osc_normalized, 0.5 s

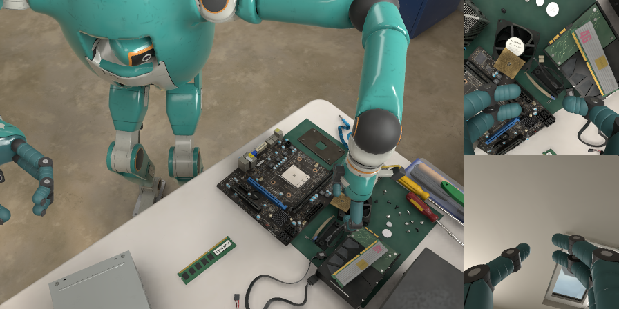R 684 51 376, 75 66 -6, -64 70 -31, 25, tips 0 -22 146, 12 20 147, -12 20 147. L 478 521 94, 0 -1 -100, 99 10 0, 44, tips 0 31 130, 12 -30 130, -12 -30 130. Camera 930 336 835, -61 -5 -79, -9 100 0

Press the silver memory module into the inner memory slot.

[-0.178, 0.037, -0.058, -0.206, -0.450, 0.271, 0.59, 0.000, 0.000, 0.000, 0.000, 0.000, 0.000, 0.000, 0.000, 0.000, 0.118, 0.066, -0.005, 0.005, 0.004, 0.225, 0.30, 0.000, 0.000, 0.000, 0.000, 0.000, 0.000, 0.000, 0.000, 0.000]
